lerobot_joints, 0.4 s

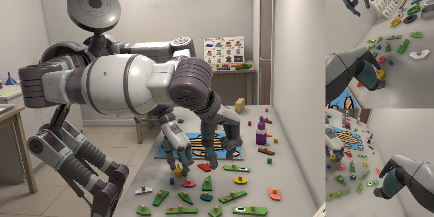R joints 135 73 -101 62 127 -76 -67, 743 -675 193, 0 0 -100, 62 78 0, 25, tips 21 26 154, 23 89 155, 9 54 93. L joints 126 -12 -107 89 55 -59 76, 583 -432 27, 1 1 -100, -76 65 0, 25, tips 22 -26 153, 22 -90 155, 9 -55 92. Torso joints 344. Base. Camera 766 -1417 557, -21 93 -29, 98 20 -8
{"right_j1.pos": 135.3, "right_j2.pos": 72.7, "right_j3.pos": -101.3, "right_j4.pos": 61.8, "right_j5.pos": 126.8, "right_j6.pos": -75.6, "right_j7.pos": -66.6, "right_grip.pos": 21, "right_thumb_x.pos": 21.2, "right_thumb_y.pos": 26.2, "right_thumb_z.pos": 153.5, "right_index_x.pos": 22.5, "right_index_y.pos": 89.4, "right_index_z.pos": 154.6, "right_middle_x.pos": 8.6, "right_middle_y.pos": 54.0, "right_middle_z.pos": 92.8, "left_j1.pos": 125.8, "left_j2.pos": -11.9, "left_j3.pos": -106.8, "left_j4.pos": 89.5, "left_j5.pos": 55.1, "left_j6.pos": -58.6, "left_j7.pos": 75.8, "left_grip.pos": 21, "left_thumb_x.pos": 21.9, "left_thumb_y.pos": -26.4, "left_thumb_z.pos": 153.2, "left_index_x.pos": 22.2, "left_index_y.pos": -89.6, "left_index_z.pos": 154.7, "left_middle_x.pos": 8.9, "left_middle_y.pos": -54.5, "left_middle_z.pos": 92.4, "t1.pos": 343.8, "forward.pos": 0.0, "left.pos": 0.0, "turn_left.pos": 0.0}

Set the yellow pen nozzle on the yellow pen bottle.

{"right_j1.pos": 135.4, "right_j2.pos": 72.7, "right_j3.pos": -101.3, "right_j4.pos": 61.7, "right_j5.pos": 126.8, "right_j6.pos": -75.6, "right_j7.pos": -66.6, "right_grip.pos": 21, "right_thumb_x.pos": 21.1, "right_thumb_y.pos": 25.7, "right_thumb_z.pos": 153.0, "right_index_x.pos": 23.1, "right_index_y.pos": 89.2, "right_index_z.pos": 154.6, "right_middle_x.pos": 8.6, "right_middle_y.pos": 54.1, "right_middle_z.pos": 93.0, "left_j1.pos": 125.4, "left_j2.pos": -11.7, "left_j3.pos": -106.5, "left_j4.pos": 89.5, "left_j5.pos": 54.7, "left_j6.pos": -58.9, "left_j7.pos": 75.6, "left_grip.pos": 20, "left_thumb_x.pos": 20.9, "left_thumb_y.pos": -28.4, "left_thumb_z.pos": 153.2, "left_index_x.pos": 22.2, "left_index_y.pos": -87.6, "left_index_z.pos": 154.7, "left_middle_x.pos": 8.9, "left_middle_y.pos": -54.6, "left_middle_z.pos": 92.6, "t1.pos": 343.4, "forward.pos": -0.1, "left.pos": 0.0, "turn_left.pos": 0.0}
